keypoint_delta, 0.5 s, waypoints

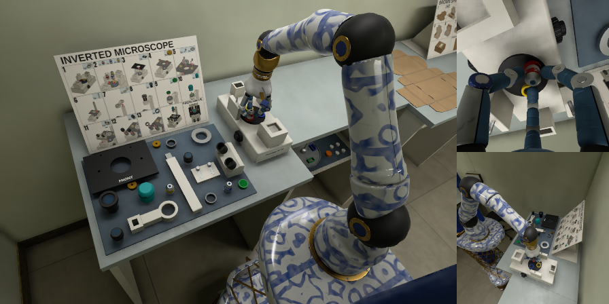R 168 646 699, -1 100 0, -92 -1 40, 27, tips 0 -22 146, 20 10 146, -18 10 145. Base. Camera 754, 11 78 62, 99 -14 0

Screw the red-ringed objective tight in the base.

R500487499505500499497500502t500498500i501502500m499501501 B500500500
